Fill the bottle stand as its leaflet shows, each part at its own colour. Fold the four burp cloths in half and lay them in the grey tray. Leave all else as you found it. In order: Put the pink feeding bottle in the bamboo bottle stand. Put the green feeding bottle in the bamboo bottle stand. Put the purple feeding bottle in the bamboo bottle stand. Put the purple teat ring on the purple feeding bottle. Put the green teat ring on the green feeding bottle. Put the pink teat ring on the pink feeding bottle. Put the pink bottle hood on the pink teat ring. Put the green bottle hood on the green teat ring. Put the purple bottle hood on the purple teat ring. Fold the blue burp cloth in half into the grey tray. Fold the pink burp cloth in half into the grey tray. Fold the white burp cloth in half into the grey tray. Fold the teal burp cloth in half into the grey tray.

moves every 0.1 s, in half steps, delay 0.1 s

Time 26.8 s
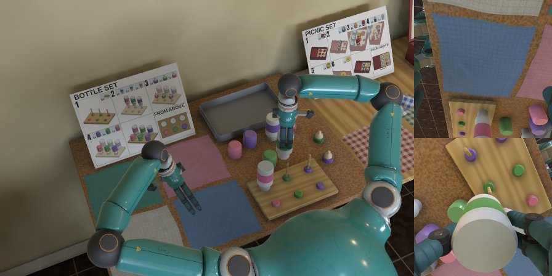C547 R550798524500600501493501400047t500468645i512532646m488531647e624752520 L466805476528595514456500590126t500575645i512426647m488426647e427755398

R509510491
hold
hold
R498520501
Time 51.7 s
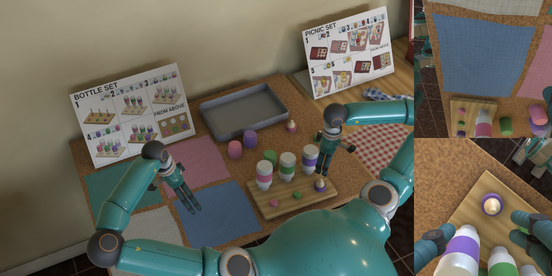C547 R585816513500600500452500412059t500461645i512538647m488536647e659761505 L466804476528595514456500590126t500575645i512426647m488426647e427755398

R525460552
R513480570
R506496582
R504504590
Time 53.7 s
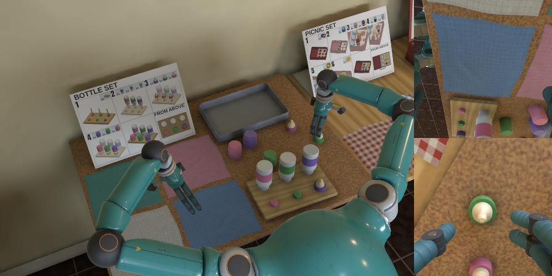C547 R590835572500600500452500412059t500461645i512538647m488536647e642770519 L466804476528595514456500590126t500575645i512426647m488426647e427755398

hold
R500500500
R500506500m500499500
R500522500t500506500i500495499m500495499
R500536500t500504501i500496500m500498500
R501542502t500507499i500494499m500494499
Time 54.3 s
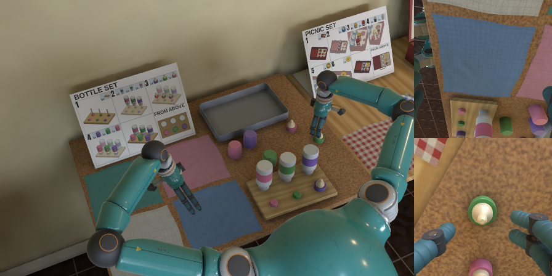C547 R590837572500600500452500412056t500462645i512537647m488535647e642770520 L466804476528595514456500590126t500575645i512426647m488426647e427755398

R501538502t500500501i500499500m500501500
R501534502t500499500m500501500
R501528502
R501522502
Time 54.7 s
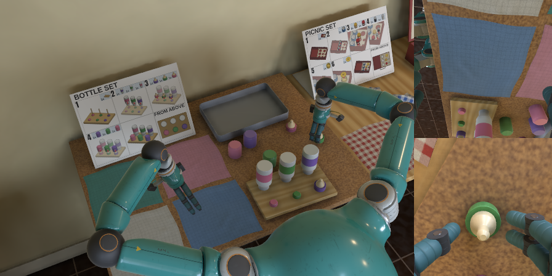C547 R590845573500600500452500412050t500466646i512533646m488533646e642773520 L466805476528595514456500590126t500575645i512426647m488426647e427755398

R500514500i500501500
R500506500
hold
hold
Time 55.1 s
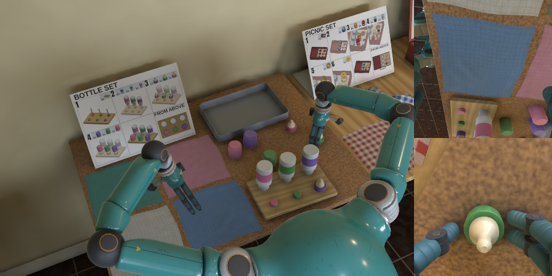C547 R590848573500600500452500412051t500465645i512534646m488534646e642775521 L466804476528595514456500590126t500575645i512426647m488426647e427755398

Rt500505500i500495500m500495500
hold
Rt500505500i500495500
Rt500505500i500495500m500495500
Rt500505500i500495500m500495500
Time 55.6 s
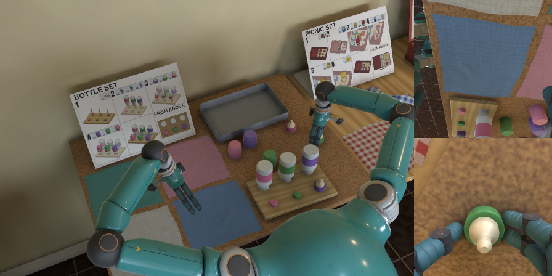C547 R590848573500600500452500412042t500470646i512529646m488529646e642775521 L466804476528595514456500590126t500575645i512426647m488426647e427755398

Rt500505500i500495500m500495500
Rt500501500i500500501m500495500
Rt500502500i500499500m500499500
Rt500509497i500494498m500495498
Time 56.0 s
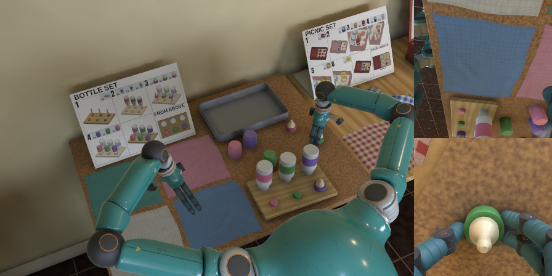C547 R590848573500600500452500412036t500472646i512527647m488525647e642775521 L466804476528595514456500590126t500575645i512426647m488426647e427755398

Rt500514496i500489497m500492498
Rm500491498
hold
Ri500489497
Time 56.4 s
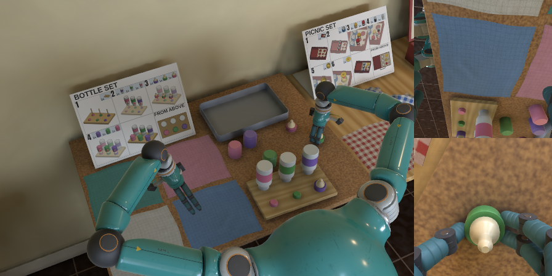C547 R590848573500600500452500412034t500475645i512526647m488524646e642775521 L466805476528595514456500590126t500575645i512426647m488426647e427755398

hold
hold
R500478500
R500454500
R500432500
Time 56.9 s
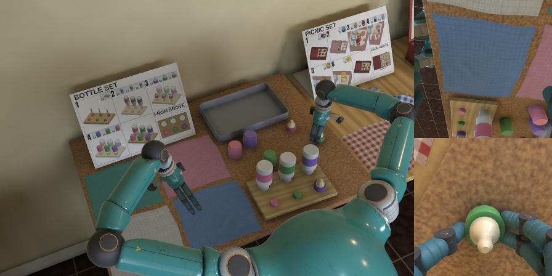C547 R590845573500600500452500412033t500474645i512526647m488524646e642774520 L466805476528595514456500590126t500575645i512426647m488426647e427755398

R498420496
R492416484
R485420467e505464488
R476426454
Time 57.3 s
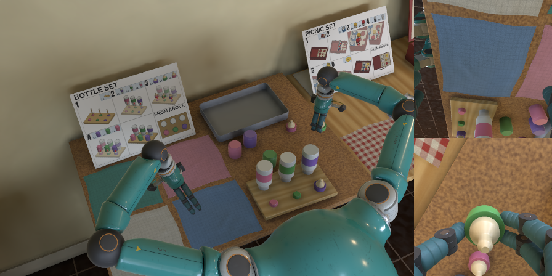C547 R589828570500600500452500412033t500474645i512526647m488524646e643769519 L466805476528595514456500590126t500575645i512426647m488426647e427755398

R472430445
R472434440
R471438439
R469458431
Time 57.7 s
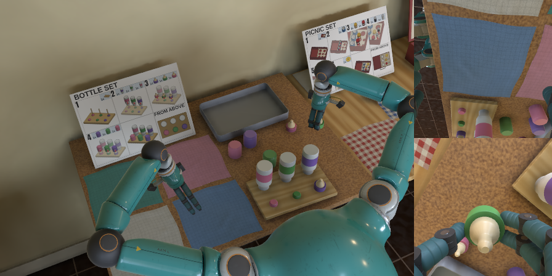C547 R583813558500600500452500412033t500474645i512526647m488524646e644762516 L466805476528595514456500590126t500575645i512426647m488426647e427755398

R469480422
R468492415
R465498415t500513496m500491497
R464500413500500500500t500515496i500487497m500489497
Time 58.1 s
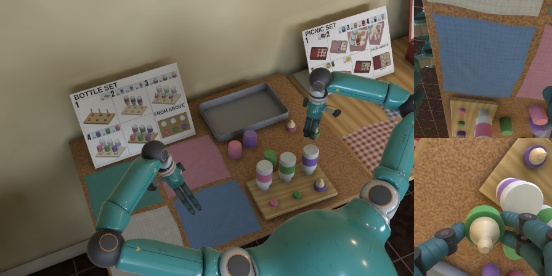C547 R576808541500600500452500412033t500474645i512526647m488524646e645760515 L467805476528595513456500590126t500575645i512426647m488426647e427755398

R464500413t500513496i500489497m500491497
R466500412e483482502
R466502412t500514495i500487496m500490497
R465504415t500516495i500486496m500488497
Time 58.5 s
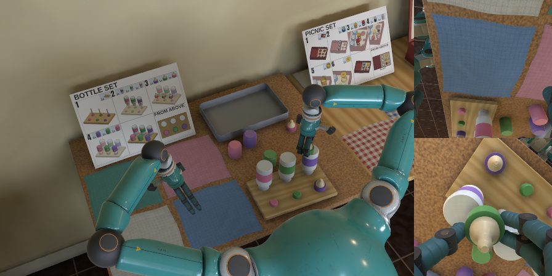C547 R568808521500600501452501412033t500475645i512526647m488524646e643757515 L467805476528595513456500590126t500575645i512426647m488426647e427755398

R466508416t500514495i500487496m500490497
R473522426t500512496i500489497m500492498
R480538443
R489554470
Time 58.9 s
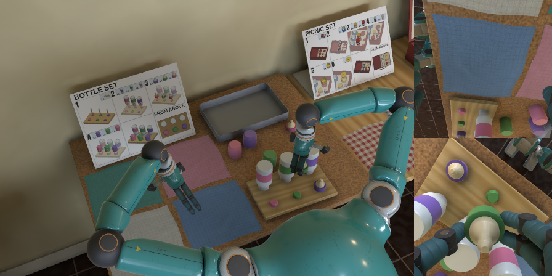C547 R561812504500600500452500412033t500475645i512526646m488524646e635754518 L466804476528595514456500590126t500575645i512426647m488426647e427755398

R497560490
R499554498
R500544500e496514506
R500524500e499506503
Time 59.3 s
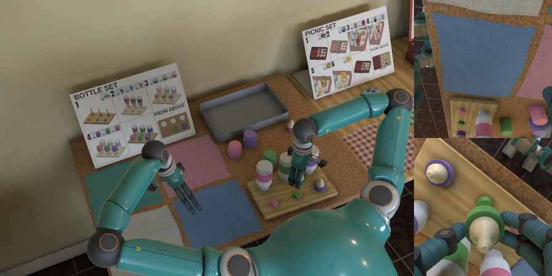C547 R560824501500600500452500412033t500475645i512526646m488524646e632758520 L467804476528595514456500590126t500575645i512426647m488426647e427755398

R500508500
hold
hold
R500518500
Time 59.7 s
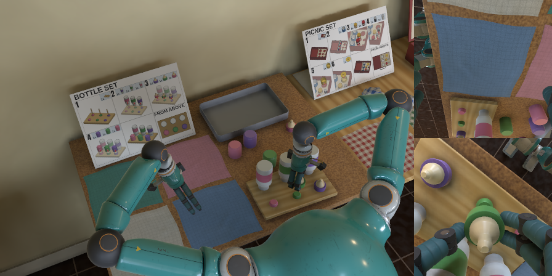C547 R560826501500600500452500412033t500475645i512526646m488524646e632759521 L466805476528595514456500590126t500575645i512426647m488426647e427755398

R498538501
R498546501
R498546501
R500544500
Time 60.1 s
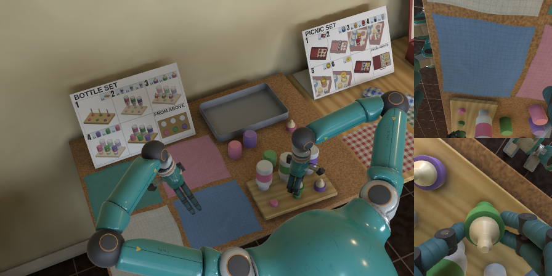C547 R560834501500600500452500412033t500475645i512526646m488524646e630763522 L466805476528595514456500590126t500575645i512426647m488426647e427755398

R499538498e492514506
R500530500e493508504
R500524500
R500518500
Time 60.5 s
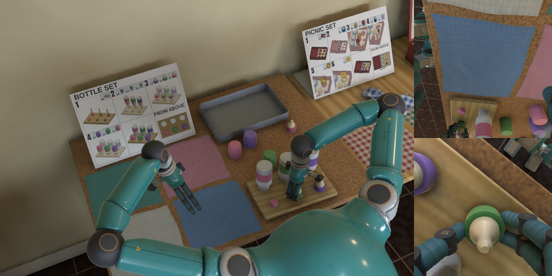C547 R560842501500600500452500412033t500475645i512526646m488524646e629766524 L466804476528595514456500590126t500575645i512426647m488426647e427755398

R500512500
hold
R500504500
Rt500515496i500488497m500490498
Rt500516495i500486496m500489497
Rt500517494m500488497
hold
R500500500m500489497
R500498500
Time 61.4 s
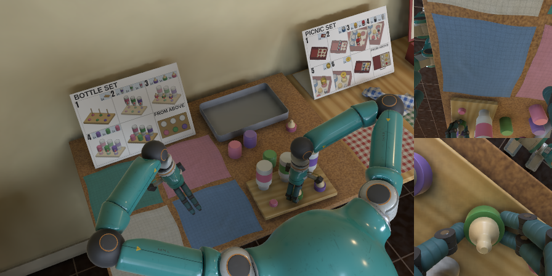C547 R560844501500600500452500412033t500475645i512525646m488523646e629767524 L466805476528595514456500590126t500575645i512426647m488426647e427755398

R500498500
Rt500512497i500490498m500493498
R500498500
hold
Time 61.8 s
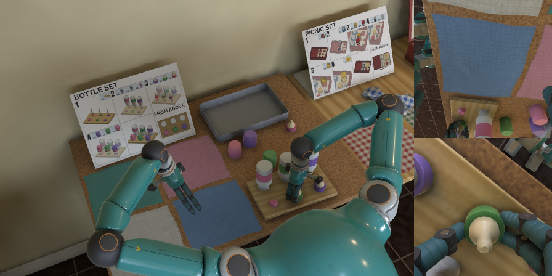C547 R560843501500600500452500412033t500474645i512526646m488524646e628767524 L466804476528595514456500590126t500575645i512426647m488426647e427755398

Rt500509498i500492498m500494499
Rt500503499i500497499m500498499
Rt500499500i500501500m500501500
Rt500498500i500502500m500502500
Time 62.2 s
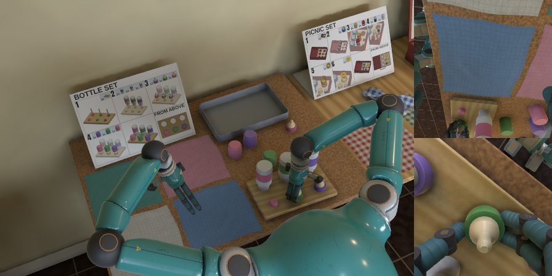C547 R560843501500600500452500412035t500474646i512526647m488525646e629767524 L466804476528595514456500590126t500575645i512426647m488426647e427755398

Rt500497500i500503500m500503500
Rt500496500i500504500m500504500
Rt500492500i500507500m500508500
Rm500507500
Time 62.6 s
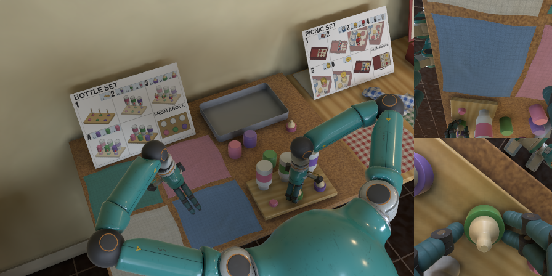C547 R560843501500600500452500412042t500470646i512530647m488528646e629767524 L466804476528595514456500590126t500575645i512426647m488426647e427755398

hold
hold
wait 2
R500478500
R500454500
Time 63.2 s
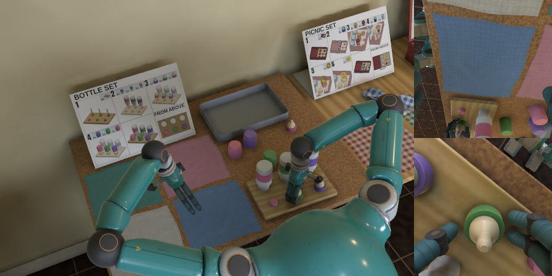C547 R560843501500600500452500412053t500464646i512535647m488534646e629767524 L466805476528595514456500590126t500575645i512426647m488426647e427755398

R500436500
R500422500
R500412500e509458482
R501410502e512456480
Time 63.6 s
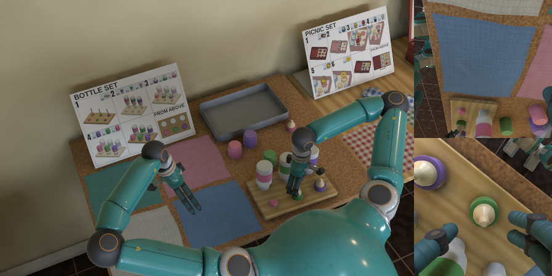C547 R560830501500600500452500412053t500464646i512535647m488534646e631761522 L466804476528595514456500590126t500575645i512426647m488426647e427755398

R501414506
R501424515
R506452542
R509480570
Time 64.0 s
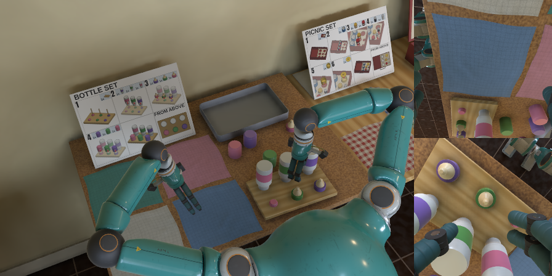C547 R560811503500600500452500412053t500464646i512535647m488534646e633754518 L466804476528595514456500590126t500575645i512426647m488426647e427755398

R511496587
R511500591
R509500592
R510500594
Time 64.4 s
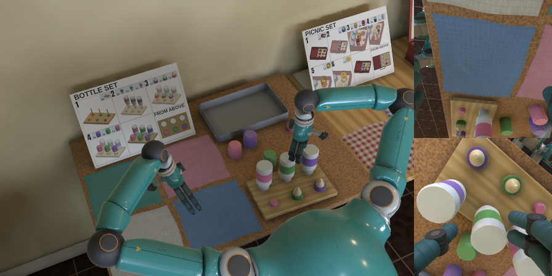C547 R562808520500600499452499412053t500464646i512535647m488534646e637756518 L467804476528595514456500590126t500575645i512426647m488426647e427755398

R511500591e496506505
R511502591e491502505
R508506590
R504512590
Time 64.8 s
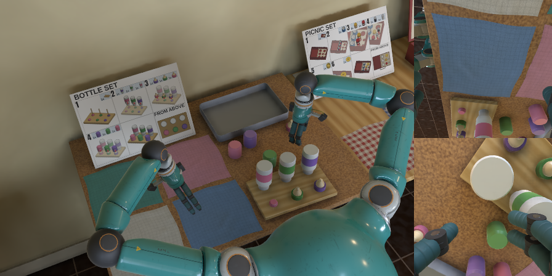C547 R565808541500600499452499412053t500464646i512535647m488534646e636758519 L467804476528595514456500590126t500575645i512426647m488426647e427755398

R500520588
R500526588
R498526589
R497526587500500500500
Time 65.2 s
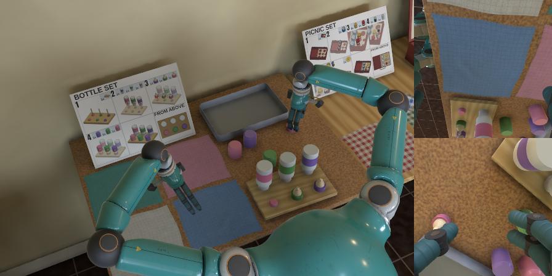C547 R566812560500600500452500412053t500464646i512535647m488534646e629762522 L466805476528595514456500590126t500575645i512426647m488426647e427755398

R496526588
R497528587
R498532575
R498540562
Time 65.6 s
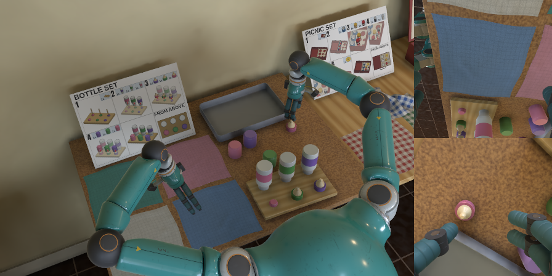C547 R565818580500600499452499412053t500464646i512535647m488534646e616767527 L466804476528595514456500590126t500575645i512426647m488426647e427755398

R499550537
R498556514
R500552504
R498542501501500502500
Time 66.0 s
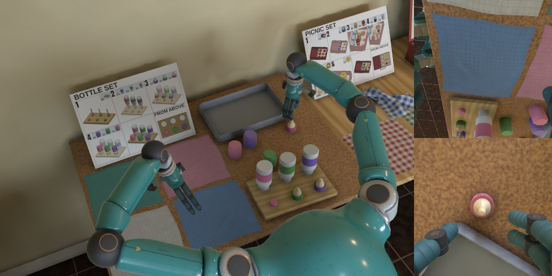C547 R565829588501600499452500412053t500464646i512535647m488534646e609773528 L466805476528595514456500590126t500575645i512426647m488426647e427755398

R500524500
hold
hold
hold
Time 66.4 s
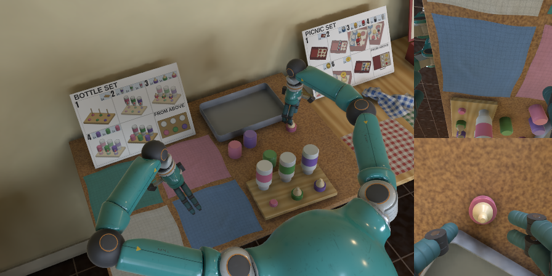C547 R565835589500600500452500412053t500464646i512535647m488534646e610776529 L466804476528595514456500590126t500575645i512426647m488426647e427755398

R500518500
R500536500
R500544500
R500540500
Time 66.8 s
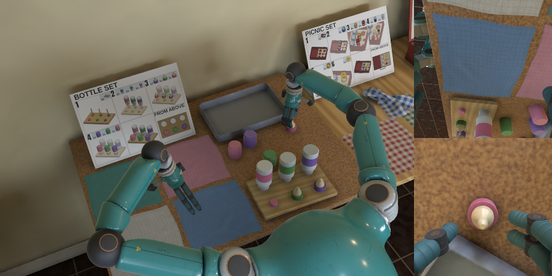C547 R565840589500600500452500412053t500464646i512535647m488534646e610777529 L466805476528595514456500590126t500575645i512426647m488426647e427755398

R500534500
R501528502
R501522502
R500516500
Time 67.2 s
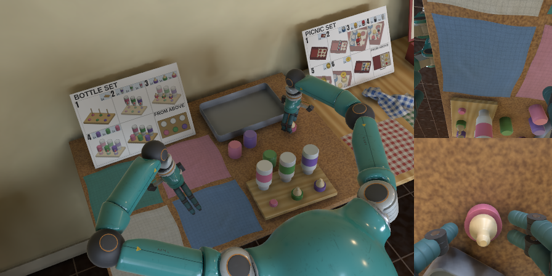C547 R566847589500600500452500412053t500464646i512535647m488534646e610781529 L466805476528595514456500590126t500575645i512426647m488426647e427755398

R500508500
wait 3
Rt500505500i500495500m500496500
hold
Rt500505500i500495500m500495500
